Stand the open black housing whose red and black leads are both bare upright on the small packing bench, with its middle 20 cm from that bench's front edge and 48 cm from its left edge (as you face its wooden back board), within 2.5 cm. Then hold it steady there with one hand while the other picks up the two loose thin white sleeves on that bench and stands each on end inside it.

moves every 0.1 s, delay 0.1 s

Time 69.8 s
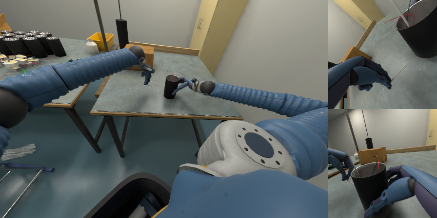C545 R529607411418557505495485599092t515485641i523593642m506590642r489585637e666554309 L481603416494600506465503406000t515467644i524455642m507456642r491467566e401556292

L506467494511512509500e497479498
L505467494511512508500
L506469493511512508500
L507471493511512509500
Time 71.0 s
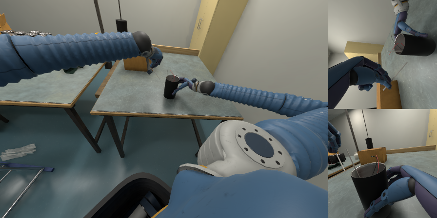C545 R529607411418557505495485599092t515485641i523594642m506590642r489585637e666554309 L490571412476576560418517445000t515467644i524455642m507456642r491467566e391535286

L509481492511511508500
L509482492511512509500
L508482492511512509500
L508482492511512509500e500485497
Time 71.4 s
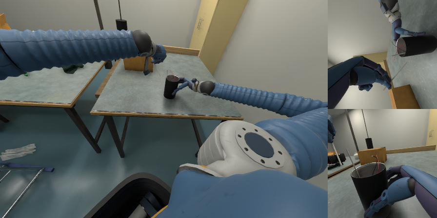C545 R529607411418557505495485599092t515485641i523594642m506590642r489585637e666554309 L494563410479562576408514463000t515467644i524455642m507456642r491467566e389531284

L508484492511512509500e499485496
L510486491510512508500e501488498
L512491490510512508500
L515494489511512509500
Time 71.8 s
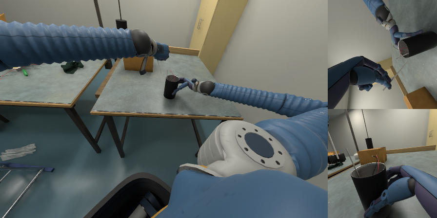C545 R529607411418557505495485599092t515485641i523594642m506590642r489585637e666555309 L498556407486547587402506481000t515467644i524455642m507456642r491467566e387526281

L517500487511512509500
L518504487511512508500
L518505486511512508500
L518505487511512509500
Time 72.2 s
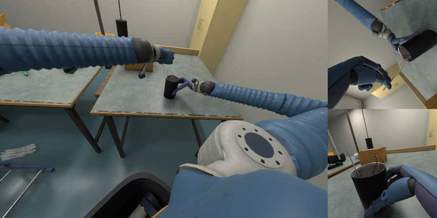C545 R529607411418557505495485599092t515485641i523594642m506590642r489585637e666555309 L506556403498530595400495499000t515467644i524455642m507456642r491467566e386526280

L519505486511512509500
L519505487511512509500
L517504488509511508500
L514503490508509506500
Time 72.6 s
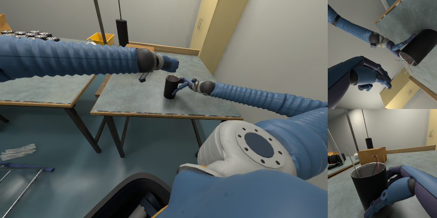C545 R529607411418557505495485599092t515485641i523593642m506590642r489585637e666555309 L515558398512515598403480515000t515467644i524455642m507456642r491467566e386528281

L510502492506506504500
L506501495504504503500
L503499497
hold
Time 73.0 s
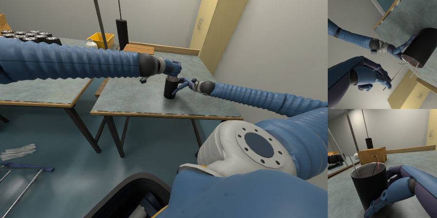C545 R529607411418557505495485599092t515485641i523594642m506590642r489585637e666555309 L519559396519508598406473521000t515467644i524455642m507456642r491467566e386528281

hold
hold
L501499500
L502502501
L502506501501501499500
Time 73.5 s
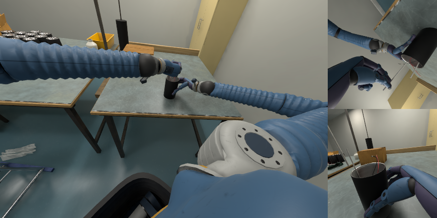C545 R529607411418557505495485599092t515485641i523594642m506590642r489585637e666555309 L519560396519508598406473521000t515467644i524455642m507456642r491467566e387528282

L502510502
L502515502501500499500
L502519501
L501522499
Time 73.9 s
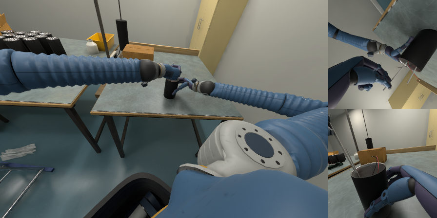C545 R529607411418557505495485599092t515485641i523594642m506590642r489585637e666555309 L520566397520507598406474521000t515467644i524455642m507456642r491467566e387535283

L500522499
L500520498
L500517498
L500513498
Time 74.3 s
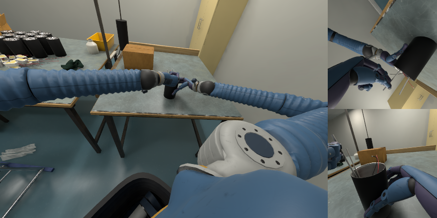C545 R529607411418557505495485599092t515485641i523594642m506590642r489585637e666554309 L520576397520507598406474521000t515467644i524455642m507456642r491467566e387546284

L500508499
L500504499
L500502499
Lt501498500
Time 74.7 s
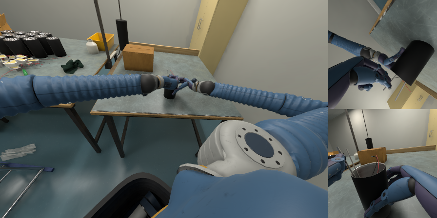C545 R529607411418557505495485599092t515485641i523594642m506590642r489585637e666555309 L520580397520507598406474521000t515467644i524455642m507456642r491467566e387551284

hold
hold
L501498498t500499500m500501500
Lt499500500i500501500m500499500
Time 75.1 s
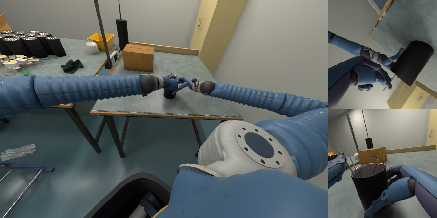C545 R529607411418557505495485599092t515485641i523594642m506590642r489585637e666555309 L520580398520507598406474521000t515468644i524455642m507456642r491467566e387551284

Lt500501500i500499500
Lt500501500m500499500
Lt500502500i500498500m500499500
Lt500505500i500493500m500492500r500501502
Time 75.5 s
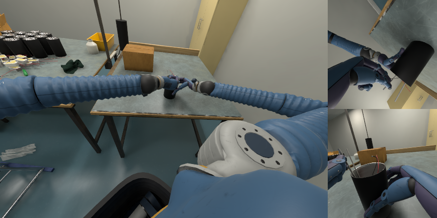C545 R529607411418557505495485599092t515485641i523594642m506590642r489585637e666555309 L521580397520507598406474521000t515468644i524454642m507455642r491467566e387552284

Lt500508500i500489500m500489500r500501503
Lt500511500i500487500m500487500r500501504
Lt500508500
Lt500504500
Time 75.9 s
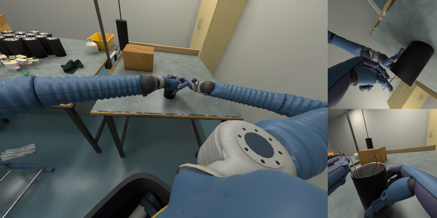C545 R529607411418557505495485599092t515485641i523594642m506590642r489585637e666555309 L521580397520507598406474521019t515476644i524442642m507442642r491469569e387552284

Lt499500500
Lt500499500
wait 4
L499495498
L498492497
L497487496
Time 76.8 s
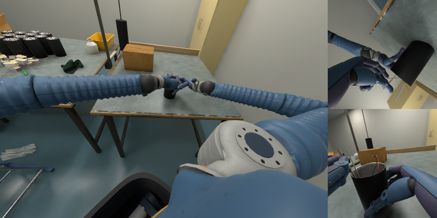C545 R529607411418557505495485599092t515485641i523593642m506590642r489585637e666555309 L520579397520507598406474521023t515477644i524440642m507440642r491469570e387551284

L496483495
L493480491
L490480487
L486479483
